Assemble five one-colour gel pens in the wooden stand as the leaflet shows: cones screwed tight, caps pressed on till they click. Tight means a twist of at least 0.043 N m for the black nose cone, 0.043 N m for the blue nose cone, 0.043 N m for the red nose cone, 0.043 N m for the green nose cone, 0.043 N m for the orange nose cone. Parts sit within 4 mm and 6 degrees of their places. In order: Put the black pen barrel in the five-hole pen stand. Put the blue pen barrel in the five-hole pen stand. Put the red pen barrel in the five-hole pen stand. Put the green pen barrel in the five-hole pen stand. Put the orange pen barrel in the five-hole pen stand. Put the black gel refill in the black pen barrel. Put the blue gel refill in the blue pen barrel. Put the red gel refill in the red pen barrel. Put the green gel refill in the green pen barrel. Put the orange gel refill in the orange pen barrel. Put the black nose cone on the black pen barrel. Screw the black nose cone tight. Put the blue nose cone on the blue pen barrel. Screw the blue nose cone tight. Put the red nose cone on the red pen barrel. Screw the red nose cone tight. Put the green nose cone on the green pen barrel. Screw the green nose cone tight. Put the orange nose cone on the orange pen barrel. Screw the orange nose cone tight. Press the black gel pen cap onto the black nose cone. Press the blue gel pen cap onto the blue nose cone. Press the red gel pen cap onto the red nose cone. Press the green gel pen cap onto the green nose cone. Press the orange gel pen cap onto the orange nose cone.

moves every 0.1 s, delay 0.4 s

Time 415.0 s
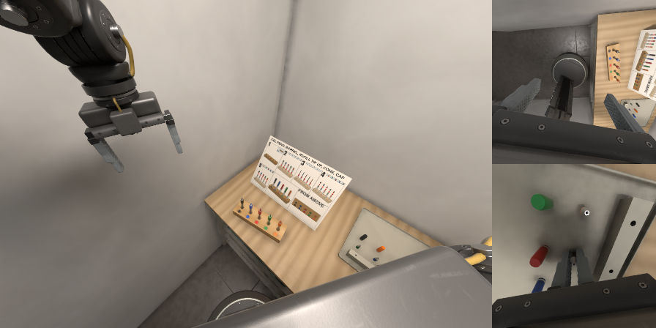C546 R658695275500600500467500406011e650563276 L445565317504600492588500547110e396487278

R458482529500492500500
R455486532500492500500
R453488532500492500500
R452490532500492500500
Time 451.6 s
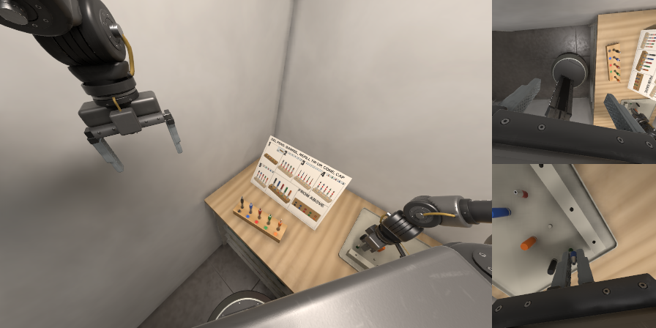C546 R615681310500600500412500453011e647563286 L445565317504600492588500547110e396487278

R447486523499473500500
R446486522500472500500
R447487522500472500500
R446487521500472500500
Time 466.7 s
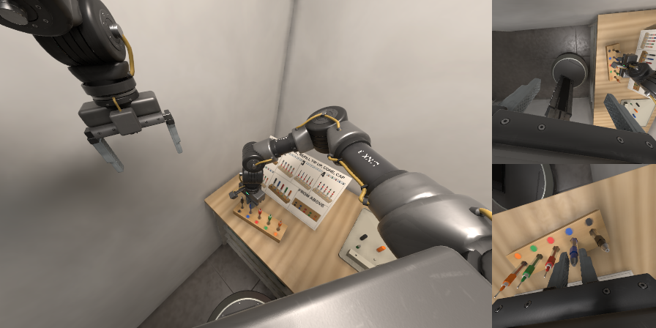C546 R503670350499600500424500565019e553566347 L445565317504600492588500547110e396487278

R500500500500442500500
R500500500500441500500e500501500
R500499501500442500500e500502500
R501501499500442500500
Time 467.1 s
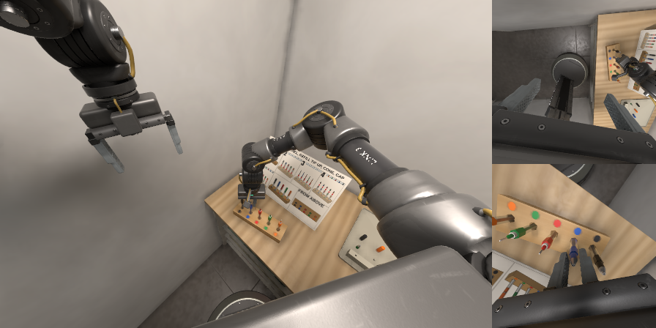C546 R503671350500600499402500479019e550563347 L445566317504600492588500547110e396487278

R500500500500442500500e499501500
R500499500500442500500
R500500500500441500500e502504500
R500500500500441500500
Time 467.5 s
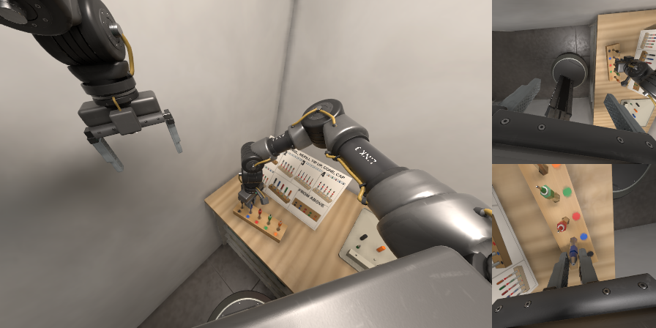C546 R503670350501600499449500414019e550562347 L445565317504600492588500547110e397487278

R501500500500442500500e502502500
R500499500500446500500
R500500500500465500500
R500500500500486500500
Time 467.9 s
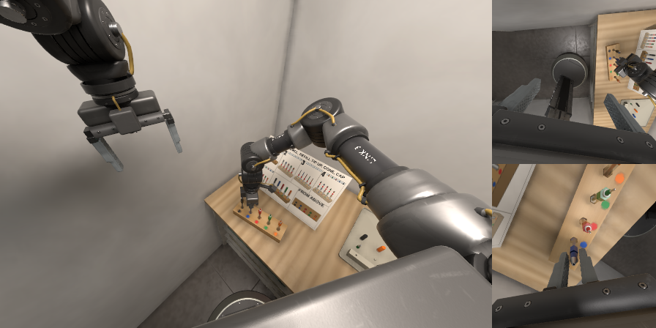C546 R503669350501600500518500402019e550561347 L445565317504600492588500547110e397486278

R500500500
R500500499500500500489
hold
hold
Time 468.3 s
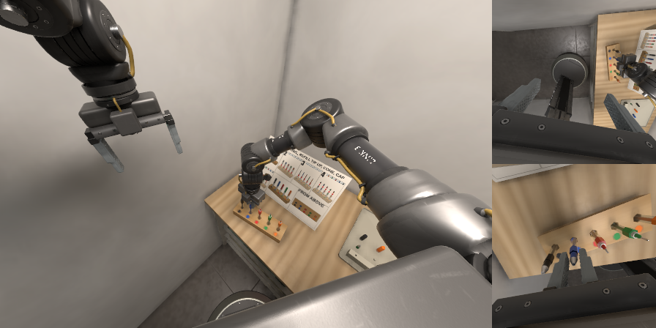C546 R503670350501600501577500436019e549561347 L445565317504600492588500547110e396487278

hold
R500500500500504500500
R500500500500523500500
R500500500500544500500
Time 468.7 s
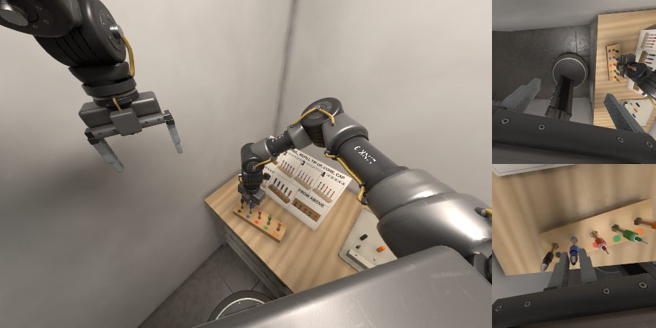C546 R503670350501600501578500438011e549561347 L445565317504600492588500547110e396487278

R501500500500555500500
R501500500500557500500
R501500500500558500500
R500500500500559500500
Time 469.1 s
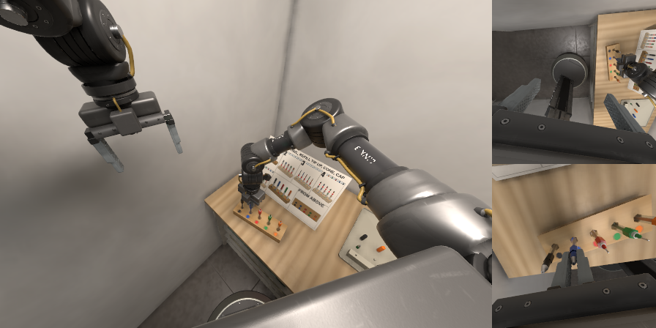C546 R503670350501600501564500423011e551563347 L445565317504600492588500547110e396487278

R500500499500558500500
R500501499500557500500
R500501499500558500500
R500500500500557500500
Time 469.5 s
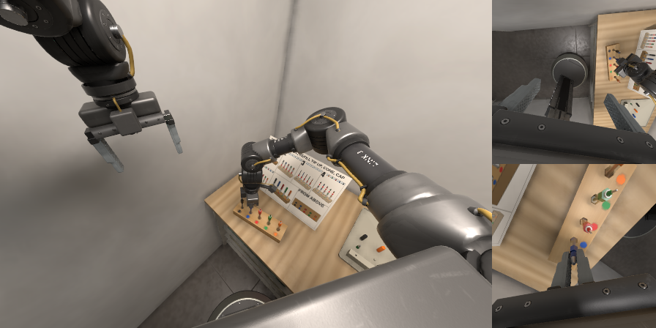C546 R503670350501600500488500401011e554569347 L445565317504600492588500547110e396487278

R500500500500558500500
R500500500500558500500e503505499
R500500499500558500500e501501500
R499500499500558500500e500500500
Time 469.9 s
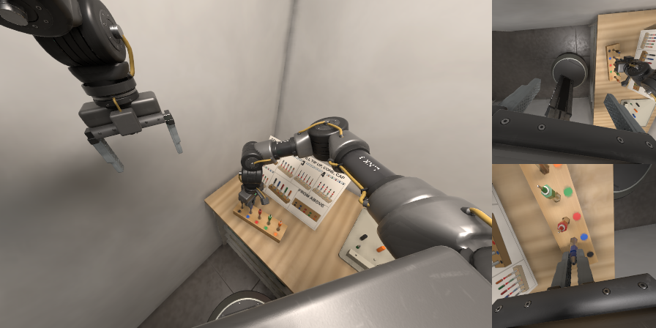C546 R503670350500600499420500441011e557575346 L445565317504600492588500547110e396487278

R500500499500558500500e501500500
R500500500500559500500e500500500
R500500500500559500500e499497501
R500500500500559500500
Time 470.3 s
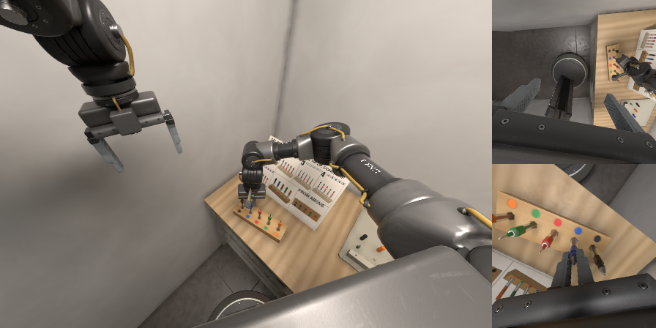C546 R503670350500600499400500508011e558576345 L445565317504600492588500547110e396487278

R500500500500558500500e500500500
R500500500500558500500
R500500500500558500500e499499500
R500501500500558500500e500499500
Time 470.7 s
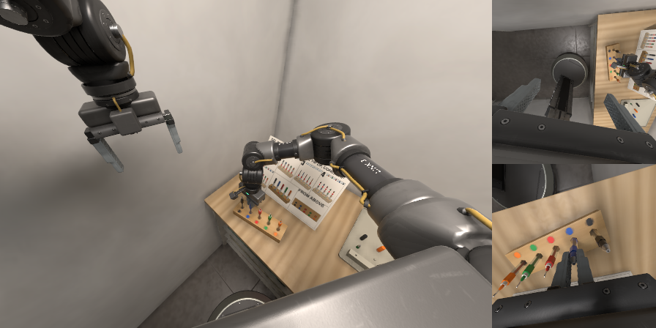C546 R503670350499600500446500584011e558576345 L445565317504600492588500547110e396487278

R500500500500559500500e498496501
R500500500500555500500e498497501
R500500500500536500500
hold
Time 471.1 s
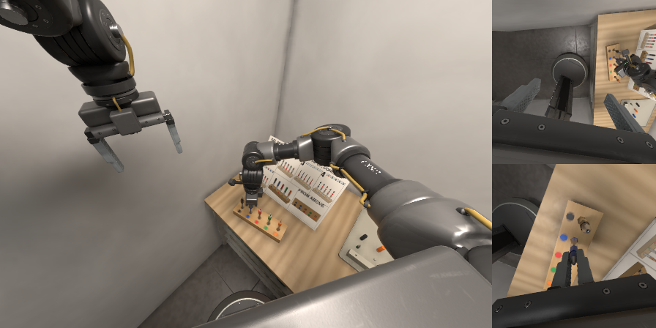C546 R503670350499600501514500599011e558577345 L445565317504600492588500547110e396487278

hold
hold
R500500500500500500514
R500500500500500500508
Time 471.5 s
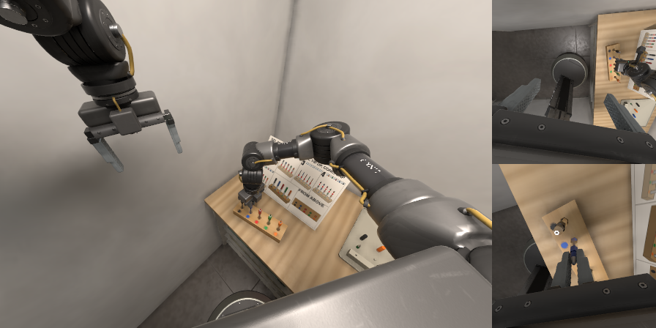C546 R503670350500600501576499565011e558576345 L445565317504600492588500547110e396487278

hold
hold
hold
hold
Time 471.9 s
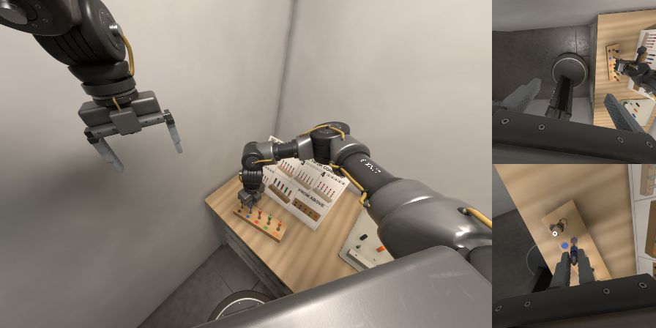C546 R503670350500600501576500564025e558576345 L445565317504600492588500547110e396487278

R500500499500488500500
R500500499500466500500
R499500500500449500500
R500499500500443500500e495485503
R500499500500442500500
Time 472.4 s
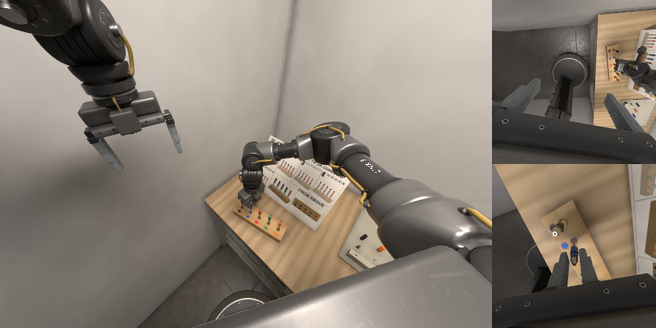C546 R503670350500600501576500565019e558576345 L445565317504600492588500547110e396487278

R500499500500442500500
R500500499499442500500
R500500500500442500500e491485502
R500500500500442500500
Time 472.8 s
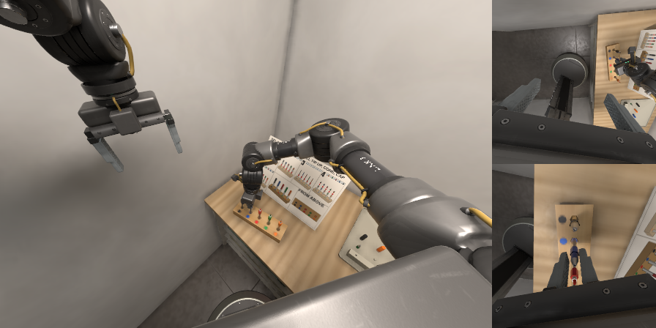C546 R503670350499600501516500599019e556571346 L445565317504600492588500547110e396487278

R500499500500442500500
R500500499500442500500
R500500500500442500500e496492500
R501500500500442500500
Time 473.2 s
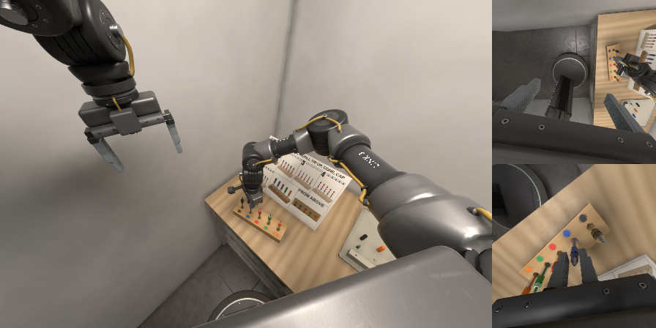C546 R503670350499600500439500579019e553565347 L445565317504600492588500547110e396487278

R500499501500442500500e499500500
R500500500500442500500
R500500499500442500500e500503500
R500499500500442500500e499502500
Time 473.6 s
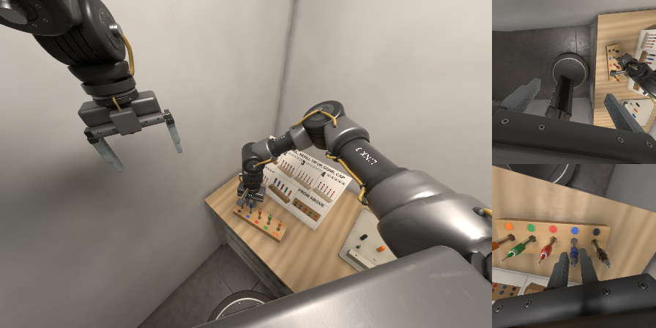C546 R503670350500600499402500520019e551563347 L445565317504600492588500547110e397487278

R500500500500442500500e500503500
R500500500500443500500e498499500
R500500500500442500500e499498500
R500500500500441500500e500501500
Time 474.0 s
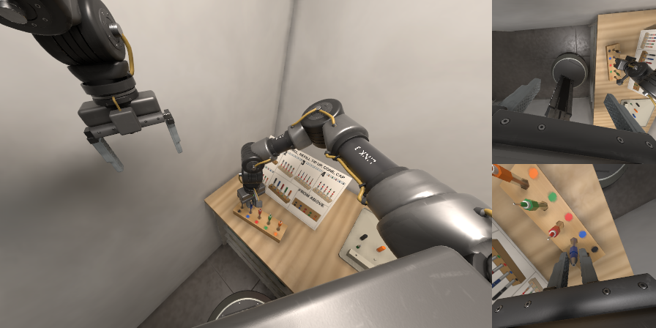C546 R503670350501600500419500442019e550562347 L445565317504600492588500547110e396487278

R500500500500442500500
R501500500500441500500e501499500
R500499500500442500500e502498500
R500500499499454500500
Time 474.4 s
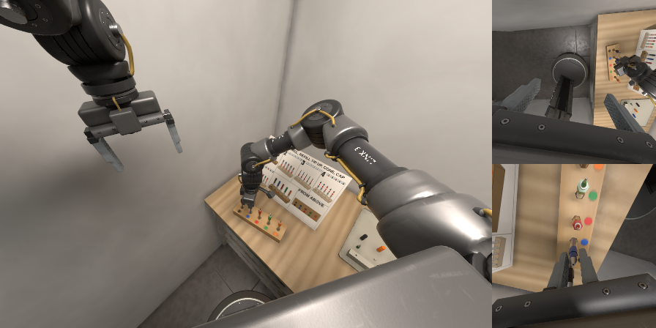C546 R503670350501600500487500401019e550562347 L445565317504600492588500547110e396487278

R500500500500476500500
R500500500500493500500
hold
R500500500500501500489
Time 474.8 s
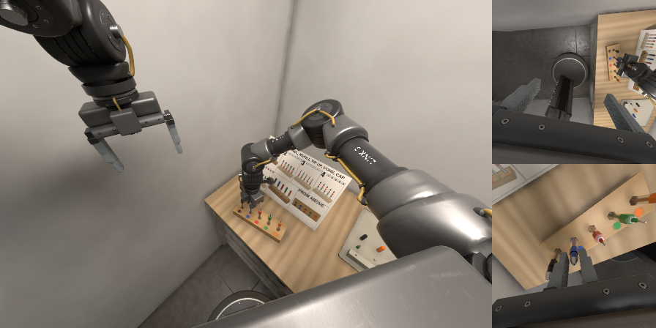C546 R503671350501600501570500429019e549562347 L445565317504600492588500547110e396487278

hold
R500500500500500500500
hold
R500500500500511500500
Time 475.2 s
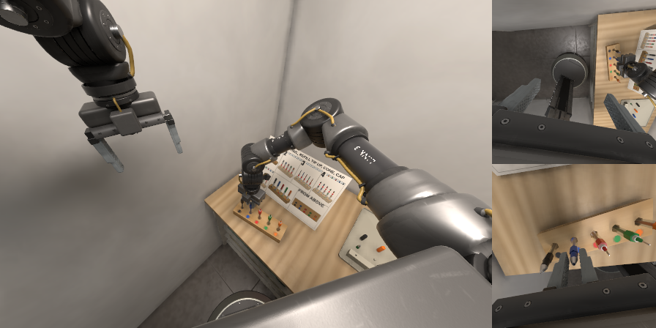C546 R503671350500600501579500438019e549561347 L445565317504600492588500547110e396487278

R500500500500532500500
R500500500500548500500
R500500500500554500500
R501500499500556500500
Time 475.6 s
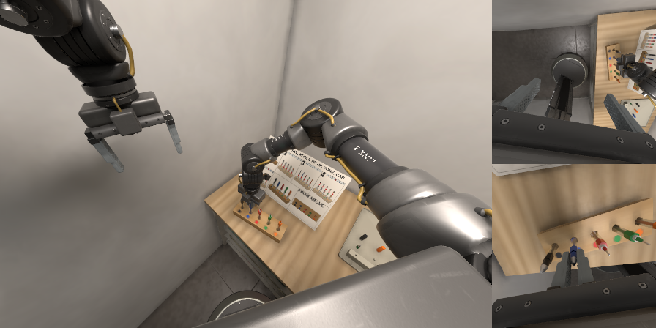C546 R503671350500600501578500437011e549562347 L445565317504600492588500547110e396487278

R501500499500555500500
R500500499500555500500
R500500500500555500500
R500500499500555500500
